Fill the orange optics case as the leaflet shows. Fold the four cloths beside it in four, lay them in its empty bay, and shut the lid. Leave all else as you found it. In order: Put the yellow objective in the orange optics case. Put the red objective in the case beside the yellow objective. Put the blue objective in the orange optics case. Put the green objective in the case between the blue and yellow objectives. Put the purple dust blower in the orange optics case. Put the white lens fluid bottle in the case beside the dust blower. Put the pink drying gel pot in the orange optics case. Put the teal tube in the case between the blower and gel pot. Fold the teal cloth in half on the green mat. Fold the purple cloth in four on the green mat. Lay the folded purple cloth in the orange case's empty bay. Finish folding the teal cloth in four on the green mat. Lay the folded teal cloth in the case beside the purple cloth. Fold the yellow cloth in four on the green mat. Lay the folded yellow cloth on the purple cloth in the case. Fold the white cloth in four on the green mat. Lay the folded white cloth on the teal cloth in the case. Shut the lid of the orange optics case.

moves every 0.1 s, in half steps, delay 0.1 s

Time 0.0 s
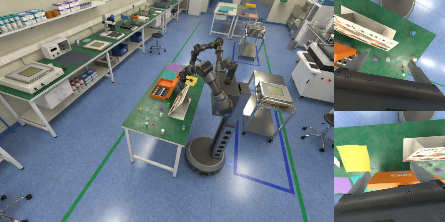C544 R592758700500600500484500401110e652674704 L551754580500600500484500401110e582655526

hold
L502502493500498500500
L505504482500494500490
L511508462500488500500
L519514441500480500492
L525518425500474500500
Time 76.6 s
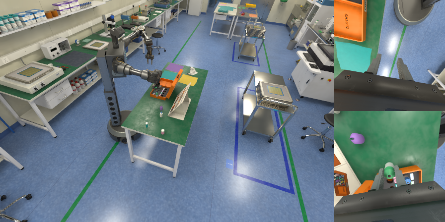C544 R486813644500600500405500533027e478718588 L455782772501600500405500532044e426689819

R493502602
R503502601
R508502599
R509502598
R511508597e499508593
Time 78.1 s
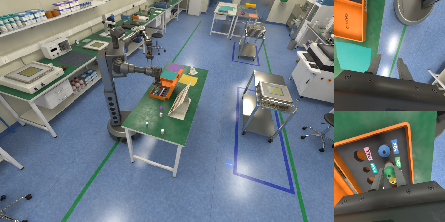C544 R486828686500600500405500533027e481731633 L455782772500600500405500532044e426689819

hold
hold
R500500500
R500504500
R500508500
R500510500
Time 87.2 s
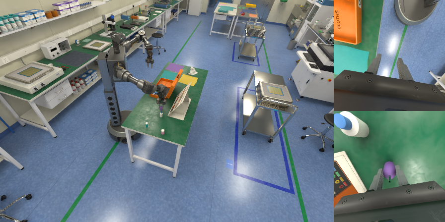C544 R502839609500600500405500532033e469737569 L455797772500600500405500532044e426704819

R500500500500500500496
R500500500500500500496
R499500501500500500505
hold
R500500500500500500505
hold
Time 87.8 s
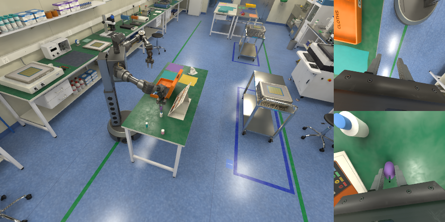C544 R502839609500600500405500532028e469737569 L455797772500600500405500532044e426704819

R500500500500500500505
hold
R500494500
R500486500500500500505e501486499
R500468500e497472494
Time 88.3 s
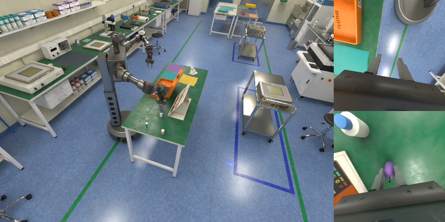C544 R502838609500600500405500532026e469737569 L455798772500600500405500532044e426704819

R497448500
R496436507
R490432515500500500500
R483436535
R468454560
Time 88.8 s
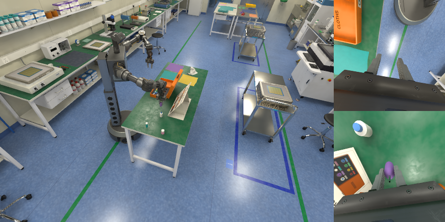C544 R501823611501600500405501532026e468729567 L455798772500600500405500532044e426704819

R460470578
R460480586e531476553
R470486591e536468571
R481488594e535480576
R498492595e534492580
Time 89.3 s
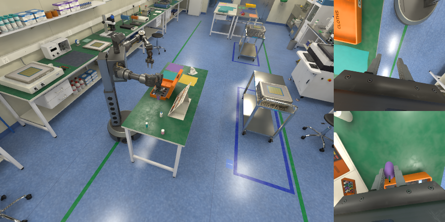C544 R492816632501600500405501532026e474722578 L455798772500600500405500532044e426704819

R514496594
R525500591
R531502592
R533502592
R533502592
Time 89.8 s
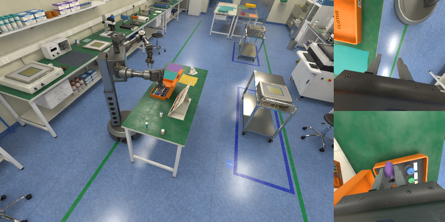C544 R497816657500600500405500532026e482722601 L455798772500600500405500532044e426704819

R534502589
R534500589
R535502590e498498600
R535502590e492502603
R531512578e488514593
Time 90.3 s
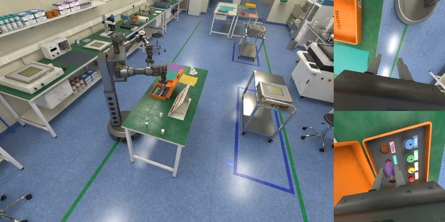C544 R506817681500600500405500532026e483724627 L455797772500600500405500532044e426704819

R522530553
R514542530
R508546509
R504538499
R501526499
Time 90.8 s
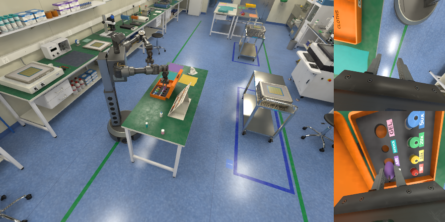C544 R510825691500600500405500532026e480731644 L455798772500600500405500532044e426704819

R501514499
hold
hold
hold
R500500500
R500502500
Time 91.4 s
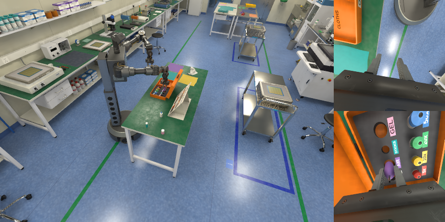C544 R511828691500600500405500532026e480734644 L455797772500600500405500532044e426704819

R499506501
R501508501
R503512500
R501514499
R499516499
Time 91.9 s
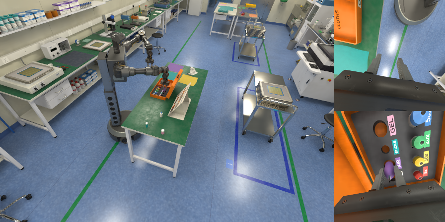C544 R511830692500600500405500532026e480735645 L455798772500600500405500532044e426704819

R500514500
R500514500
R500514500
R500514500
R500512500
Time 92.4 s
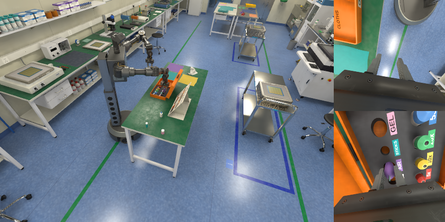C544 R511834692500600500405500532026e479738646 L455798772500600500405500532044e426704819

R499510499
R497506500
hold
R500500500
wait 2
R500500500500500500524
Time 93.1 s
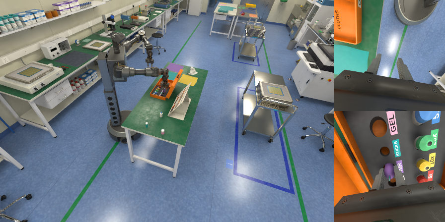C544 R511836691500600500405500532026e479740647 L455797772500600500405500532044e426704819

hold
hold
hold
hold
hold
R500490500
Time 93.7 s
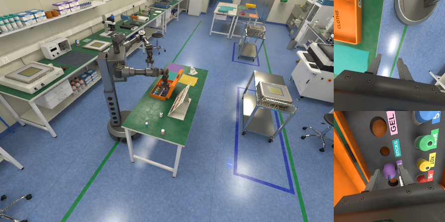C544 R511836692500600500405500532050e479740647 L455798772500600500405500532044e426704819

R499478501
R499456501
R499440499
R497428494
R491428484e511444468
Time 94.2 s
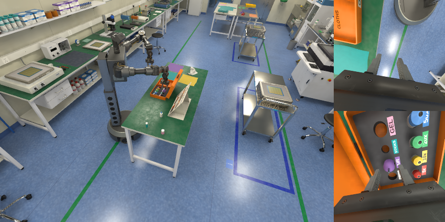C544 R511826692500600500405500532050e480734645 L455798772500600500405500532044e426704819

R483446456e514454438
R473470427e518468407
R468488410
R465496404
R464500405
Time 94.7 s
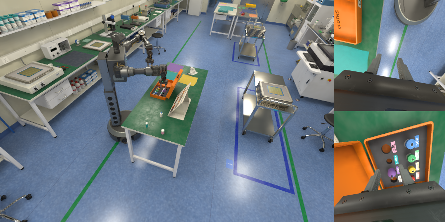C544 R505816676501600500405501532050e483724626 L455797772500600500405500532044e426704819

R465498407
R465498407
R465498407e484490406
R468498404e479486410
R474498401500500500497e472492406
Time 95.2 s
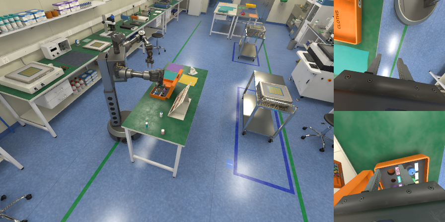C544 R495816651501600500405501532050e482723599 L455798772500600500405500532044e426704819

R481500403
R488502402499500501500
R501496404
R505500403
R512502401e459494429
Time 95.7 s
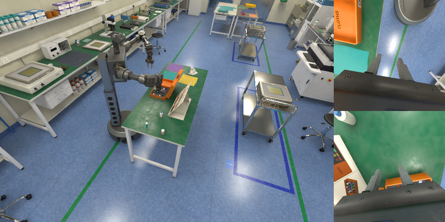C544 R493815625501600500405500532047e473722575 L455797772501600500405500532044e426704819

R519502403
R523502405
R522504403
R523502405
R523504407 L500498500
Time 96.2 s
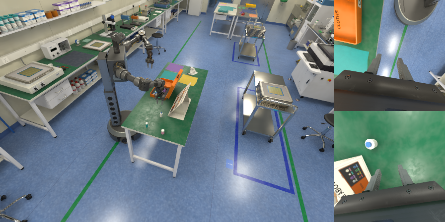C544 R498816599500600500405500532047e462722559 L455798772500600500405500532044e426704819

R523514413
R518526426e482510481
R512540451e495516494
R506546478e503520500
R502552493e507526507
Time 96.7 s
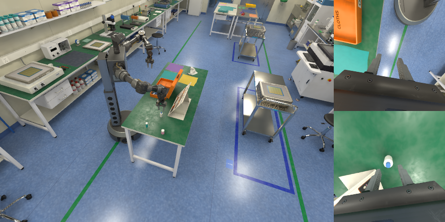C544 R503823580500600500405500532047e456724552 L455797772501600500405500532044e426704819

R501552499e507526510
R500548500e508524509
R500544500e510520510
R500534500e507520507
R501518501
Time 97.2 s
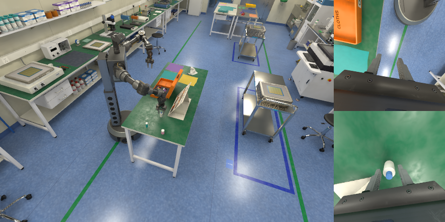C544 R503836580500600500405500532047e458731555 L455797772500600500405500532044e426704819

hold
R500502500
hold
hold
R499500501500500500497
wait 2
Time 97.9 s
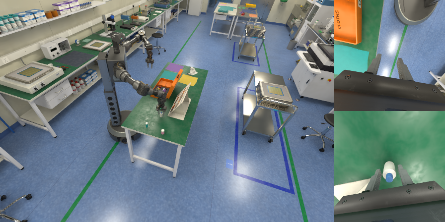C544 R503838580500600500405500532047e459733555 L455797772500600500405500532044e426704819

R500498500500500500497
hold
R500500500500500500497
hold
R500500500500500500497
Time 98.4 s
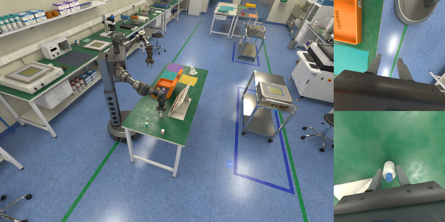C544 R503838580500600500405500532038e459733555 L455797772500600500405500532044e426704819

hold
R500500500500500500497
hold
R500500500500500500497
hold
hold
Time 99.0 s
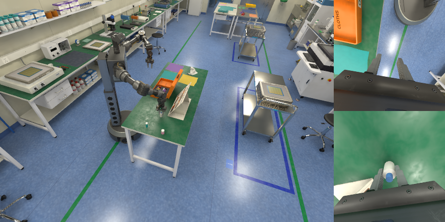C544 R503838580500600500405500532031e459733555 L455797772500600500405500532044e426704819

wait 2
R500490500
R500478500
R500458500
R499440501
R497428506
R494426514
